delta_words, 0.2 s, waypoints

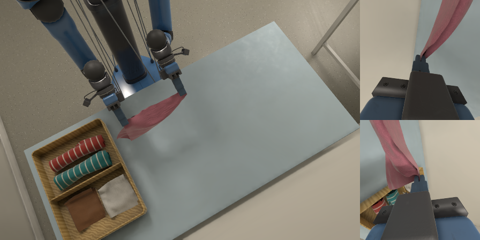R -262 1016 328, 40 59 -70, 27 -81 -52, 2. L -37 1012 450, 40 59 -70, -28 81 52, 2. Base. Camera 1318, -4 95 31, 100 4 0

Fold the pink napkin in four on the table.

R left 1 up 1 tipnear 1 tipleft 1 open 3 L left 1 down 1 away 1 tipleft 1 close 2 B500500500
